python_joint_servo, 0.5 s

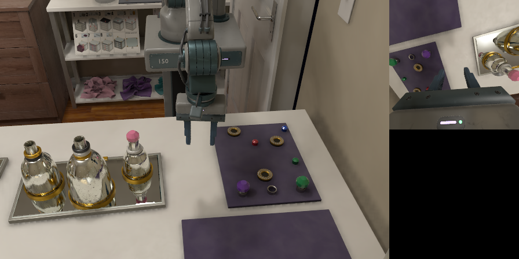R joints -4 42 -2 92 2 47 8, 620 21 174, 0 0 -100, -12 -99 0, 47. Torso joints 601. Base. Camera 1304 -46 769, -77 6 -63, 7 100 0
arm.servo_j([-0.064, 0.726, -0.038, 1.602, 0.033, 0.816, 0.132])
arm.gripper.move(0.047)
torso.move(0.601)
base.move(0.000, 0.000, 0.000)

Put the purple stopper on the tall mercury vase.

arm.servo_j([-0.210, 0.911, -0.036, 1.418, 0.040, 0.812, 0.279])
